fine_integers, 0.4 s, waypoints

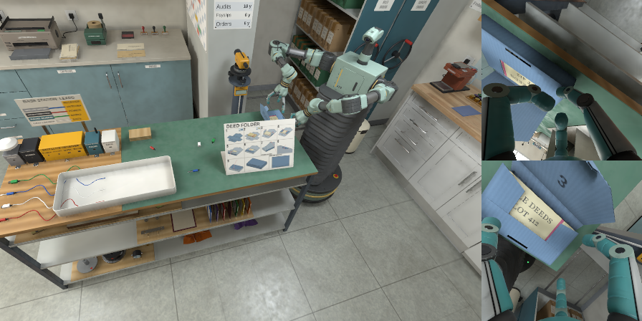R 385 -325 118, 22 -11 -97, -24 -97 6, 129, tips 0 -99 137, 38 23 147, -65 36 146. L 396 -149 41, 27 -43 -86, -47 73 -51, 11, tips 0 -2 146, 17 -10 108, -16 -10 108. Base. Camera 1660 519 1162, -51 -43 -74, -72 69 10
38484,-32538,11826,30133,-3560,3496,12889,0,-9891,13719,3832,2271,14693,-6470,3567,14558,39591,-14949,4116,-8163,27801,-7540,1072,0,-186,14551,1675,-976,10849,-1607,-983,10850,0,0,0

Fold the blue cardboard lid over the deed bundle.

39581,-36308,15693,32350,-9771,-1348,12766,0,-9924,13664,3835,2217,14682,-6161,3539,14638,39659,-15026,3672,-8205,27824,-7469,1618,0,1038,15177,1609,-1019,10849,-1614,-991,10842,-3,-9,-1
